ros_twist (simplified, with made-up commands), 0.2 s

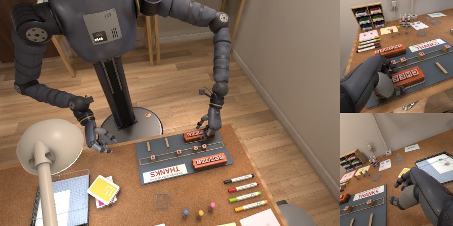R 439 -149 124, 54 61 -58, 75 -66 0, 15, tips 15 26 124, 15 67 125, 6 43 74, -10 40 66, -21 39 60. L 527 238 50, -13 -48 -87, -96 27 -1, 28, tips 15 -17 124, 15 -76 125, 7 -43 74, -10 -41 64, -22 -40 58. Base. Camera 864 -123 811, -53 30 -79, 49 87 0

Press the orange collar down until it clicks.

right_twist: {linear: {x: 0.000, y: 0.000, z: 0.000}, angular: {x: 0.00, y: 0.00, z: 0.00}}
right_gripper: {position: 0.014}
right_thumb: {thumb_x: 0.000, thumb_y: 0.000, thumb_z: 0.000}
right_index: {index_x: 0.000, index_y: 0.000, index_z: 0.000}
right_middle: {middle_x: 0.000, middle_y: 0.000, middle_z: 0.000}
right_ring: {ring_x: 0.000, ring_y: 0.000, ring_z: 0.000}
right_little: {little_x: 0.000, little_y: 0.000, little_z: 0.000}
left_twist: {linear: {x: -0.001, y: -0.001, z: 0.033}, angular: {x: 0.00, y: 0.00, z: 0.00}}
left_gripper: {position: 0.028}
left_thumb: {thumb_x: 0.000, thumb_y: 0.000, thumb_z: 0.000}
left_index: {index_x: 0.000, index_y: 0.000, index_z: 0.000}
left_middle: {middle_x: 0.000, middle_y: 0.000, middle_z: 0.000}
left_ring: {ring_x: 0.000, ring_y: 0.000, ring_z: 0.000}
left_little: {little_x: 0.000, little_y: 0.000, little_z: 0.000}
cmd_vel: {linear: {x: 0.000, y: 0.000}, angular: {z: 0.00}}
